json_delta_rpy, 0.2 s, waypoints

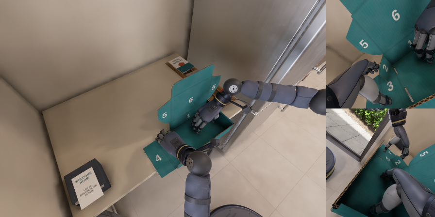R 571 -119 816, 4 1 -100, 5 100 1, 86, tips 15 -4 124, 21 98 125, 4 96 125, -13 97 122, -27 95 107. L 581 81 842, 26 -1 -97, -97 3 -26, 86, tips 15 4 124, 21 -98 126, 4 -97 126, -13 -98 121, -28 -99 105. Base. Camera 361 271 1474, 50 -35 -79, -59 -81 -2

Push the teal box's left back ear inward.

{"right": {"position": {"x": -0.6, "y": -1.5, "z": -20.2}, "rotation": {"roll": -2.2, "pitch": 1.2, "yaw": -0.1}, "thumb": {"thumb_x": 0.1, "thumb_y": 5.6, "thumb_z": 0.9}, "index": {"index_x": 0.0, "index_y": -0.2, "index_z": 0.0}, "middle": {"middle_x": -3.0, "middle_y": 10.8, "middle_z": 1.9}, "ring": {"ring_x": 0.1, "ring_y": -0.4, "ring_z": 0.0}, "little": {"little_x": -0.8, "little_y": 3.9, "little_z": -2.3}}, "left": {"position": {"x": -18.0, "y": -35.9, "z": 0.5}, "rotation": {"roll": 0.0, "pitch": -0.2, "yaw": -0.1}, "grip": 0.89, "thumb": {"thumb_x": -0.5, "thumb_y": 0.2, "thumb_z": 0.0}, "index": {"index_x": 0.4, "index_y": 0.4, "index_z": 0.0}, "middle": {"middle_x": 0.1, "middle_y": 0.5, "middle_z": -0.2}, "ring": {"ring_x": 0.0, "ring_y": -0.2, "ring_z": 0.0}, "little": {"little_x": 0.0, "little_y": -0.6, "little_z": -0.3}}}
